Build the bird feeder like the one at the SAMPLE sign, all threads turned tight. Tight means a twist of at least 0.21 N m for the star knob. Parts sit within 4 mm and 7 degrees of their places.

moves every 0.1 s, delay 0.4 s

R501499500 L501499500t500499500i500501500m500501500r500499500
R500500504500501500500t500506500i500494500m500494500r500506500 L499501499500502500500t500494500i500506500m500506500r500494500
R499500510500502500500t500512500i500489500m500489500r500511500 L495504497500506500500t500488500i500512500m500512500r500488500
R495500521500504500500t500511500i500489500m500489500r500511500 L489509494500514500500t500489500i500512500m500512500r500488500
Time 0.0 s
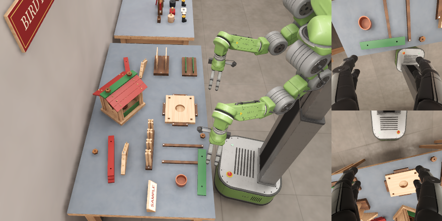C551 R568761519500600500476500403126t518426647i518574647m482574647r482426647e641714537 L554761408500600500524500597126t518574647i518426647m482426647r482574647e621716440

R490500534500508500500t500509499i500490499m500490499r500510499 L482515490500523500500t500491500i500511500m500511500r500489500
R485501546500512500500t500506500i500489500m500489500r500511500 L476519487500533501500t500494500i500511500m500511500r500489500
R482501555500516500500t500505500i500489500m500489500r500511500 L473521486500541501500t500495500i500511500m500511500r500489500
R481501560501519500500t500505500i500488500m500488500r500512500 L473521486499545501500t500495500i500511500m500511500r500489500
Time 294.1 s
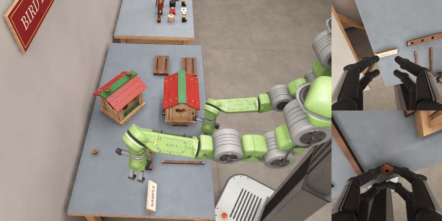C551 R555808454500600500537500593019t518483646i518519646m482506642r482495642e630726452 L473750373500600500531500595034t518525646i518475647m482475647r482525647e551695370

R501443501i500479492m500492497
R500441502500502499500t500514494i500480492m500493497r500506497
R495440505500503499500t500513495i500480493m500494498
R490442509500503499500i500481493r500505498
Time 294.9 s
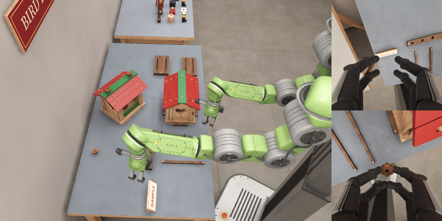C551 R554771455499600500539500592020t518483646i518519646m482506642r482495642e632716453 L474750373500600500531500595034t518525646i518475647m482475647r482525647e551695370

R461482535500505500500t500511496
R465490533500505500500
R473499526501504501500
R482508517
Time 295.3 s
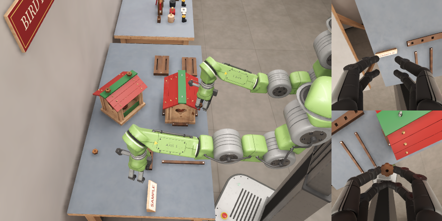C551 R543752465500600500545500589020t518483646i518519646m482506643r482494643e619705456 L473750373500600500531500595034t518525646i518475647m482475647r482525647e551695370

R491512509500501501500
R497511503
R501508501
hold
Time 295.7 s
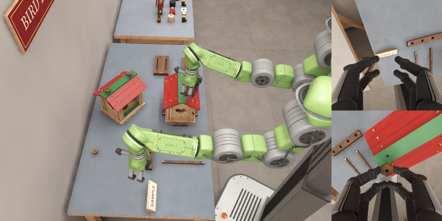C551 R527747479501600499552500585020t518483647i518519647m482507643r482494643e602697463 L473750373500600500531500595034t518525646i518475647m482475647r482525647e551695370

hold
R501500500500500501500
hold
hold
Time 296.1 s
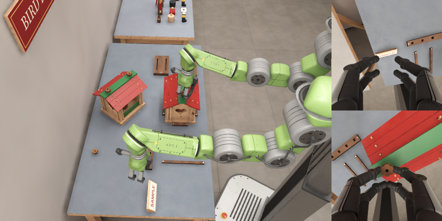C551 R524752481501600499553500585020t518483647i518519647m482507643r482494643e599698464 L474750373500600500531500595034t518525646i518475647m482475647r482525647e551695370

hold
hold
hold
hold
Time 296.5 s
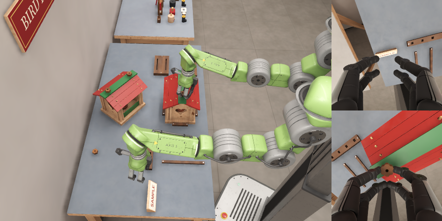C551 R524752481500600499553501585020t518483647i518519647m482507643r482494643e600699464 L473750373500600500531500595034t518525646i518475647m482475647r482525647e551695370

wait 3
R501501499
R501502499
R501503500
R502503500
R502503500
R502502500
hold
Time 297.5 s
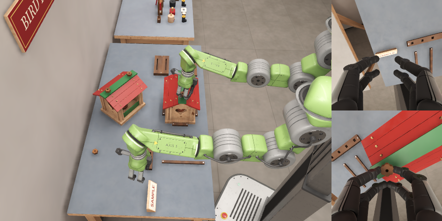C551 R524753481500600499553501585020t518483647i518519647m482507643r482494643e600699464 L473750373500600500531500595034t518525646i518475647m482475647r482525647e551695370

hold
hold
R502500500500503500500
R501500500501507500500
R500500499501512500500
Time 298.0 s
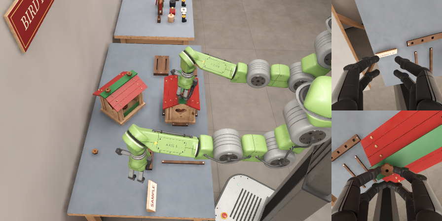C551 R524754481500600499553501585020t518483647i518519647m482507643r482494643e600700464 L473750373500600500531500595034t518525646i518475647m482475647r482525647e551695370

R500500498500520500500
R497500497500535500500
R495500497500549500500
R494500498500555500500
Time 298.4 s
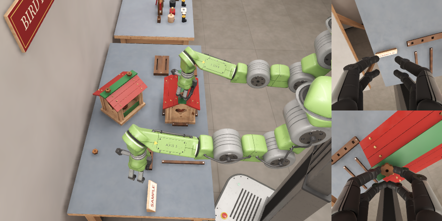C551 R524755481500600500559500581020t518483647i518519647m482507643r482494643e600700464 L473750373500600500531500595034t518525646i518475647m482475647r482525647e551695370

R493500499500557500500
R493500501500556500500
R493500503500557501500
R494499505500557501500
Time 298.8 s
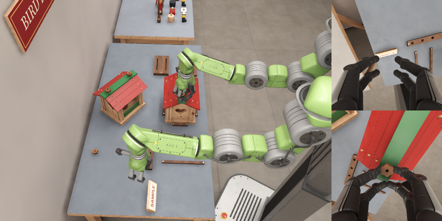C551 R522755479500600500594500535020t518483647i518519647m482507643r482494643e598701464 L473750373500600500531500595034t518525646i518475647m482475647r482525647e551695370

R496499506500556500500
R497500508500556500500
R498500509500557500500
R500500509500557501500
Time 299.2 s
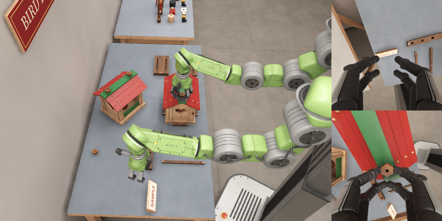C551 R518755480500600500588500452020t518483646i518519647m482507643r482494643e594703464 L473750373500600500531500595034t518525646i518475647m482475647r482525647e551695370

R502500509500556501500
R504500508500556500500
R506500508500556500500
R508500508500557500500
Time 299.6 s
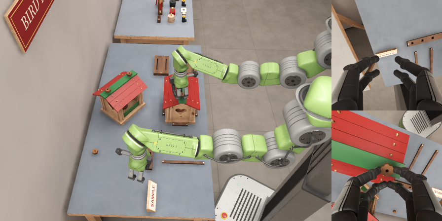C551 R516755483500600500522500402020t518483646i518519647m482507643r482494643e591703466 L473750373500600500531500595034t518525646i518475647m482475647r482525647e551695370

R509500506500557500500
R510500504500556501500
R510500503500556501500
R511500501500556500500
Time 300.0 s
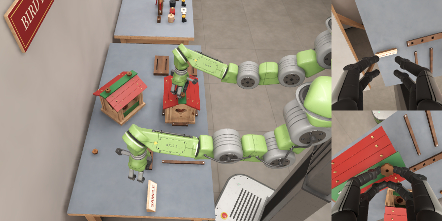C551 R517755487500600500441500419020t518483646i518519647m482507643r482494643e591705468 L473750373500600500531500595034t518525646i518475647m482475647r482525647e551695370

R511500499500556500500
R510500497500556500500
R509500496500557500500
R508500494500556500500
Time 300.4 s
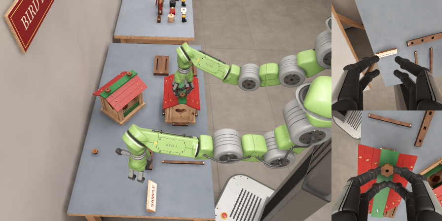C551 R520755488499600500400499492020t518483646i518519647m482507643r482494643e593709468 L473750373500600500531500595034t518525646i518475647m482475647r482525647e551695370

R507500493500552500500i500484495m500497499
R504500496500533500500
R502500499500512500500
R502500500
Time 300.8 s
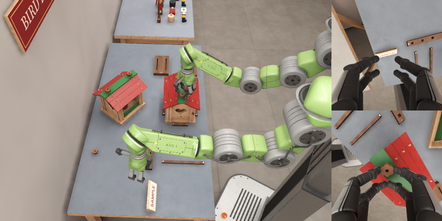C551 R524755487500600500428499569020t518483646i518519647m482507643r482494643e596713467 L473750373500600500531500595034t518525646i518475647m482475647r482525647e551695370

Rr500503499
Rt500508497i500488496m500497499r500502499
R502500500500498500500t500503499i500496499m500499500r500501500
R502500500500497500500t500499500i500501500m500501500r500499500
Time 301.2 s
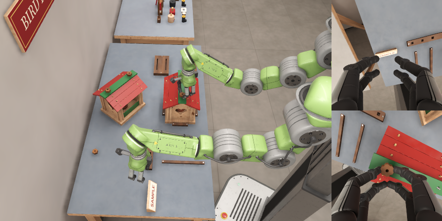C551 R525755485499600500461499592020t518483646i518520647m482507643r482494643e597715466 L473750373500600500531500595034t518525646i518475647m482475647r482525647e551695370

R501500501500495500500t500499500i500501500m500501500r500499500
R501500502500489499500t500498500i500501500m500502500r500498500
R499499504500471500500t500498500i500502500m500503500r500498500
R496498506500452500500t500494500i500505500m500509501r500492501
R495498506500443500500t500494499i500505499m500512502r500488502
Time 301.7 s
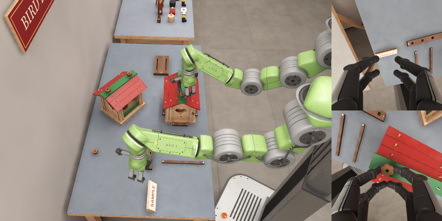C551 R525755485499600500459499591023t518482647i518521647m482508643r482493643e597715466 L473750373500600500531500595034t518525646i518475647m482475647r482525647e551695370

R494498505500442500500t500496500m500511503r500488503
R493499503500442500500t500499500i500499500m500508502r500491502
R493499501500442500500t500501500i500497500
R493498499500441500500r500497500
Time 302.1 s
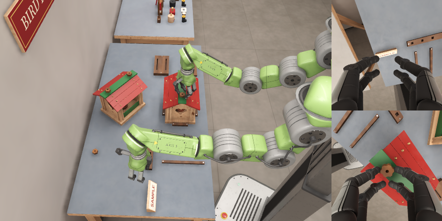C551 R523755487500600500419500559032t518477647i518525647m482513644r482488644e596713467 L473750373500600500531500595034t518525646i518475647m482475647r482525647e551695370

R494499497500441500500t500501500
R495499495500442500500m500501500r500499500
R495498493499442500500
R497499492499442500500
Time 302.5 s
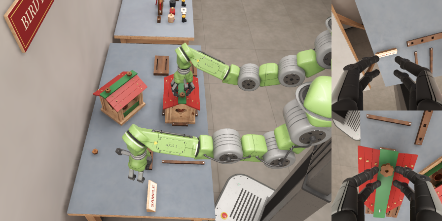C551 R519755488500600500403500475034t518475646i518525647m482523646r482478646e593709468 L473750373500600500531500595034t518525646i518475647m482475647r482525647e551695370

R499499491500441501500
R502499491500442501500
R504499492500442500500
R505499492500442500500
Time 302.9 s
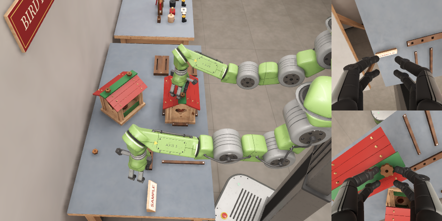C551 R516755485500600500458500409032t518476646i518524646m482523646r482477646e591705467 L473750373500600500531500595034t518525646i518475647m482475647r482525647e551695370

R507499492500442500500
R508499494500442500500
R510499496500442500500
R511499498500441500500
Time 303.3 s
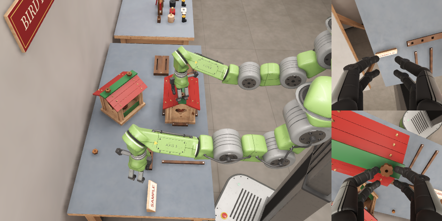C551 R516755482500600500544500410032t518476646i518524646m482524646r482477646e591704466 L473750373500600500531500595034t518525646i518475647m482475647r482525647e551695370

R511500500500442500500
R510499502500442500500
R510499504500441500500
R509499506500441500500
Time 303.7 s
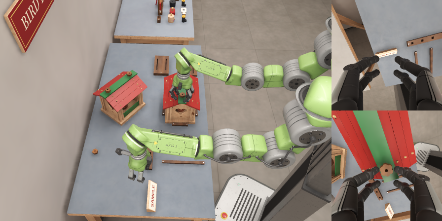C551 R519755479500600500597500476032t518476646i518524646m482524646r482477646e594704464 L473750373500600500531500595034t518525646i518475647m482475647r482525647e551695370

R508500506500442499500
R506499507500442500500
R504499509500441500500
R503499510500441500500
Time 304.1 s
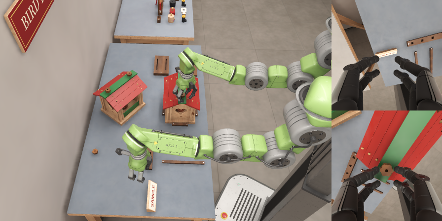C551 R523755480500600500580500560032t518476646i518524646m482524646r482477646e598703464 L473750373500600500531500595034t518525646i518475647m482475647r482525647e551695370

R501499509500446500500
R501499505500467500500
R501499501500488500500
hold
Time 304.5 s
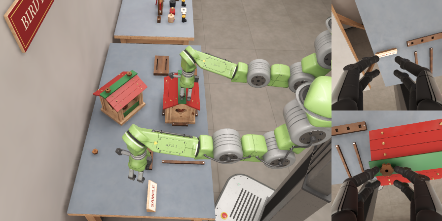C551 R525755483500600500504500600032t518476646i518524646m482524646r482477646e600700465 L473750373500600500531500595034t518525646i518475647m482475647r482525647e551695370

R502499500
Rt500502500i500498500m500498500r500501500
Rt500505500i500495500m500496500r500503500
R502500500500501500500
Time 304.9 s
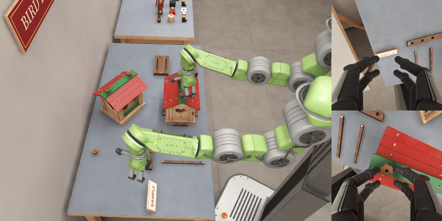C551 R525755485500600500463500593032t518476646i518524646m482524646r482477646e600697466 L473750373500600500531500595034t518525646i518475647m482475647r482525647e551695370

Rt500505500i500495500m500496500r500503500
R502499500500502500500t500505500i500500501m500496500r500503500
R502499500500503500500t500499500i500501500m500496501r500503501
R502499500500505500500t500499500m500496501r500503501
R502499499500508501500i500499499r500504500
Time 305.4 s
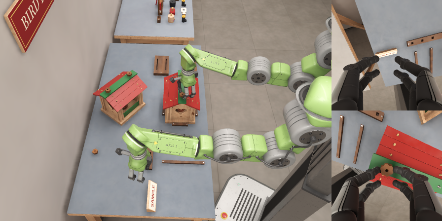C551 R525755485500600500464500593025t518480646i518521647m482521646r482479646e600697466 L473750373500600500531500595034t518525646i518475647m482475647r482525647e551695370

R502499498500515501500t500511496i500485495m500488495r500511495
R502500495500532500500t500520492i500472489m500477488r500523489e499496498 Le498501500
R501499493500548500500t500526488i500465482m500471482r500528484
R500499492500555500500t500523490i500468485m500481489r500519490
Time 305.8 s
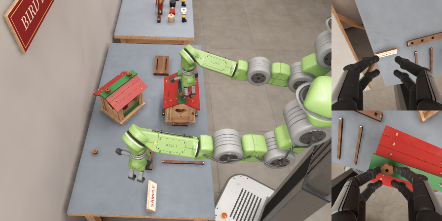C551 R525754485500600500468500595026t518480647i518522647m482517647r482482647e600697466 L473750373500600500531500595034t518525646i518475647m482475647r482525647e551695370

R498499493500557501500i500470486m500484492r500516492
R497499494500557501500t500520491i500472487m500486493r500514493
R496499495500557500500t500518492i500473488m500487494r500512494
R494499496500557500500t500517493i500475489m500489494r500511495
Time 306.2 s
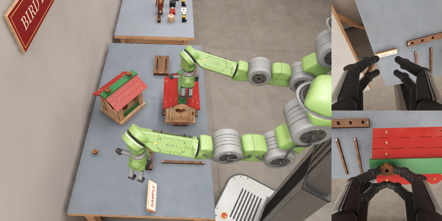C551 R525755483500600500513500599020t518483646i518519646m482504642r482494642e600697465 L473750373500600500531500595034t518525646i518475647m482475647r482525647e551695370

R493499498500557500500i500476490m500490495r500510496
R494499500500558501500t500516494r500509496
R494499501500558501500i500477491m500491496
R494499503500557500500t500515494i500478491m500492496r500508496
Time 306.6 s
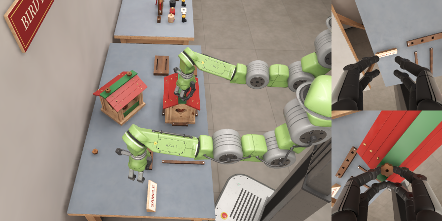C551 R523755480500600500584500554020t518483646i518519646m482505642r482494642e598701464 L473750373500600500531500595034t518525646i518475647m482475647r482525647e551695370

R495499505500557500500i500479492r500508497
R496499506500557500500i500480492m500493496r500507497
R497499507500557500500t500514495i500480493m500494497
R499499508500557501500i500481493r500506497
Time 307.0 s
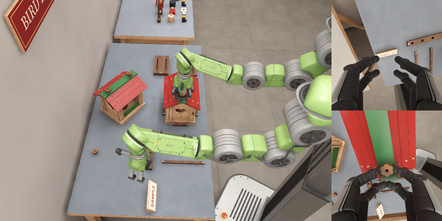C551 R519755479500600500596500471020t518483647i518519646m482505642r482493642e595703464 L473750373500600500531500595034t518525646i518475647m482475647r482525647e551695370

R501499509500557501500
R503500509500557500500
R504500508500557500500t500513495i500482493m500495498r500505498
R506499507500557500500t500512495r500504498
